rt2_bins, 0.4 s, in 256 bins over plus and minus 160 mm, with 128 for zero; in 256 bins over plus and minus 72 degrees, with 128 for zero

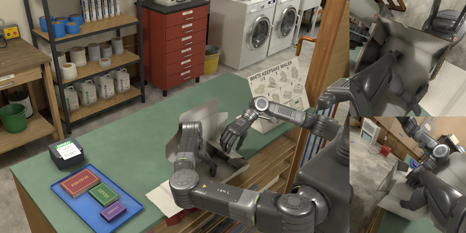R 456 -96 971, 1 29 -96, 4 96 29, 54, tips 15 14 125, 21 84 125, 4 82 125, -12 80 122, -27 83 109. L 511 75 894, 20 35 -92, 43 81 40, 96, tips 15 37 106, 21 -130 107, 4 -130 108, -13 -131 104, -31 -125 83. Base. Camera -196 867 1869, 61 -58 -54, -68 -73 1

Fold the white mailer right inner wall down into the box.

0 128 126 116 152 127 128 61 128 122 128 128 131 128 128 136 128 128 134 128 128 133 127 128 128 128 128 128 128 1 128 128 128 128 128 128 128 128 128 128 128 128 128 128 128 128 128 128
